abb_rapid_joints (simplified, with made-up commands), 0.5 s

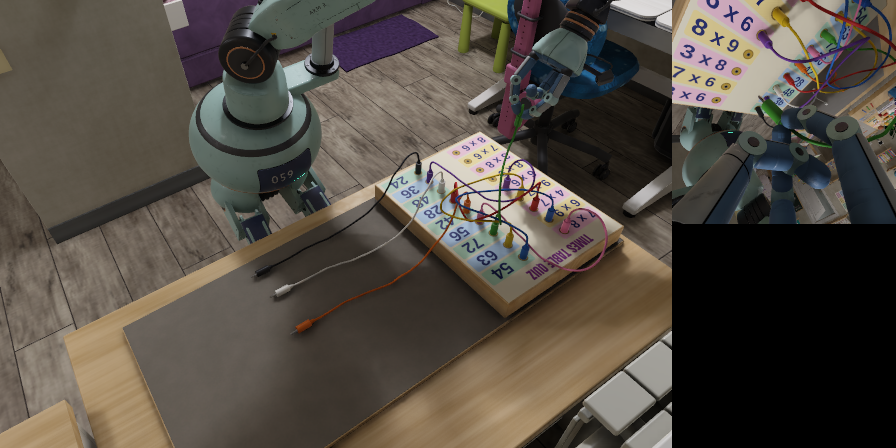R joints -49 44 53 -34 105 129, 429 319 204, 1 -62 -78, 20 -77 61, 14, tips 0 28 102, 8 2 144, -8 2 144. Torso joints 120. Base. Camera 948 -387 780, -61 34 -72, 54 84 -7
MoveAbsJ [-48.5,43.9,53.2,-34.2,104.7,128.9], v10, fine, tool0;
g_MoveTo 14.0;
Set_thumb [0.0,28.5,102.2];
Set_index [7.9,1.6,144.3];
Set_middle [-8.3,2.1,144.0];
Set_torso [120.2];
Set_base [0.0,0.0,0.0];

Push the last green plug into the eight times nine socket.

MoveAbsJ [-48.6,51.4,56.5,-36.5,100.8,145.7], v200, fine, tool0;
g_MoveTo 0.0;
Set_thumb [0.0,28.1,101.7];
Set_index [-4.0,1.1,138.7];
Set_middle [4.0,1.3,137.7];
Set_base [-0.1,-0.1,0.0];
